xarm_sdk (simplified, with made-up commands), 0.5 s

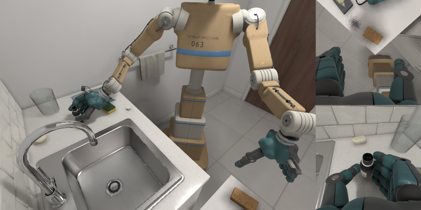R 442 -713 63, 42 -73 -54, -85 -52 4, 34, tips 0 -36 180, 43 24 183, 14 24 183, -14 24 183, -43 24 183. L 654 241 59, 0 0 -100, 0 -100 0, 156, tips 0 97 180, 43 -93 183, 14 -93 183, -14 -93 183, -43 -93 183. Camera 1062 -185 673, -78 -8 -62, -11 99 2
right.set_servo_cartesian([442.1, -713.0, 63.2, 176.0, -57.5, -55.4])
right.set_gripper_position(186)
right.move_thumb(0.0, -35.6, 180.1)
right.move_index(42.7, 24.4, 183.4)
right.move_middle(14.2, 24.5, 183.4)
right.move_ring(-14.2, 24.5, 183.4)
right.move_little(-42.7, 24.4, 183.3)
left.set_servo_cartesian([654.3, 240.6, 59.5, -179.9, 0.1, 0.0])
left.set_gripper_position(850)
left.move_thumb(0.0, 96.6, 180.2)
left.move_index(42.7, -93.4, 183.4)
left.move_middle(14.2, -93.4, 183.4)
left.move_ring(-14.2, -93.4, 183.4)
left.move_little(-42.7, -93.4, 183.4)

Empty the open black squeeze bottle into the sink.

right.set_servo_cartesian([444.7, -706.9, 84.4, 175.9, -58.1, -55.8])
right.set_gripper_position(105)
right.move_thumb(0.0, -25.3, 176.9)
right.move_index(42.7, 20.1, 181.9)
right.move_middle(14.2, 20.1, 181.9)
right.move_ring(-14.2, 20.1, 181.9)
right.move_little(-42.7, 20.1, 181.9)
left.set_servo_cartesian([654.2, 240.8, 59.4, -179.9, 0.1, 0.0])
